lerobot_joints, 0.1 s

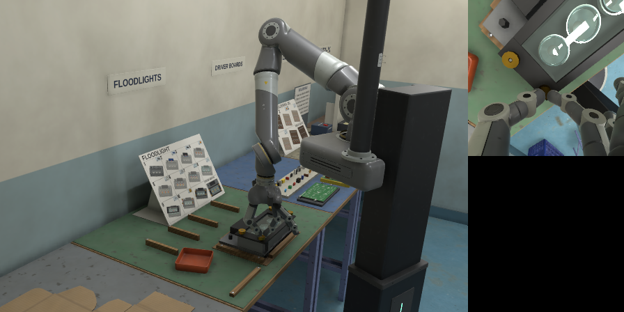R joints -6 59 28 140 68 -33 85, 282 173 110, 0 -1 -100, -36 -93 1, 2, tips 0 -13 174, 30 109 169, 0 12 177, -30 109 168. Torso joints 989. Base. Camera -789 1114 830, 76 -57 -31, -59 -81 4
{"j1.pos": -6.2, "j2.pos": 59.3, "j3.pos": 27.9, "j4.pos": 140.0, "j5.pos": 67.6, "j6.pos": -33.3, "j7.pos": 85.5, "grip.pos": 1, "thumb_x.pos": 0.0, "thumb_y.pos": -13.4, "thumb_z.pos": 173.8, "index_x.pos": 30.3, "index_y.pos": 109.0, "index_z.pos": 168.6, "middle_x.pos": 0.0, "middle_y.pos": 11.7, "middle_z.pos": 176.6, "ring_x.pos": -30.3, "ring_y.pos": 109.0, "ring_z.pos": 168.2, "t1.pos": 988.6, "forward.pos": 0.0, "left.pos": 0.0, "turn_left.pos": 0.0}

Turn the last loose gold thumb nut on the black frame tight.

{"j1.pos": -3.5, "j2.pos": 61.0, "j3.pos": 30.2, "j4.pos": 140.1, "j5.pos": 68.4, "j6.pos": -36.4, "j7.pos": 98.3, "grip.pos": 0, "thumb_x.pos": 0.0, "thumb_y.pos": 1.6, "thumb_z.pos": 166.9, "index_x.pos": 30.3, "index_y.pos": 107.0, "index_z.pos": 169.6, "middle_x.pos": 0.0, "middle_y.pos": -14.3, "middle_z.pos": 162.6, "ring_x.pos": -30.3, "ring_y.pos": 107.0, "ring_z.pos": 170.2, "t1.pos": 988.3, "forward.pos": 0.0, "left.pos": 0.0, "turn_left.pos": 0.0}
